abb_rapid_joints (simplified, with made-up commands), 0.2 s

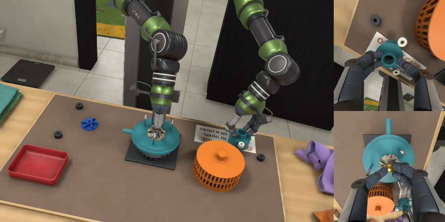R joints -27 8 73 -25 -55 -133, 494 -36 113, -7 2 -100, -98 17 8, 8, tips 0 -12 145, 12 14 147, -12 13 147. L joints 10 7 67 38 -75 85, 477 235 72, -1 5 -100, 26 -96 -5, 26, tips 0 22 145, 12 -21 146, -12 -21 146. Torso joints 823. Base. Camera 1149 -153 740, -74 16 -65, 10 99 12
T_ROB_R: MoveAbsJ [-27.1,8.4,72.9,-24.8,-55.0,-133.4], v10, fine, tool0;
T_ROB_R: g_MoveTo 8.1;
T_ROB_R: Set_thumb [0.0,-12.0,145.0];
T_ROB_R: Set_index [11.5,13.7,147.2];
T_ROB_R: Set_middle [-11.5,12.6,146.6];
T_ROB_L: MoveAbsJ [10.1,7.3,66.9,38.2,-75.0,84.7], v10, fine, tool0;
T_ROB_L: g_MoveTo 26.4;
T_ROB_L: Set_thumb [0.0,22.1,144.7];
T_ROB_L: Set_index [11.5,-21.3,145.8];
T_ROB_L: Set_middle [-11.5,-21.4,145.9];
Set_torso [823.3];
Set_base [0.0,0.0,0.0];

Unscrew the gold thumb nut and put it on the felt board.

T_ROB_R: MoveAbsJ [-25.2,6.8,75.2,-12.9,-48.6,-157.1], v300, fine, tool0;
T_ROB_R: g_MoveTo 8.2;
T_ROB_R: Set_thumb [0.0,-13.4,145.9];
T_ROB_R: Set_index [11.5,11.0,146.3];
T_ROB_R: Set_middle [-11.5,12.9,146.5];
T_ROB_L: g_MoveTo 11.3;
T_ROB_L: Set_thumb [0.0,14.3,142.4];
T_ROB_L: Set_index [11.5,-14.3,143.8];
T_ROB_L: Set_middle [-11.5,-14.9,144.1];
Set_base [-0.2,0.1,0.0];
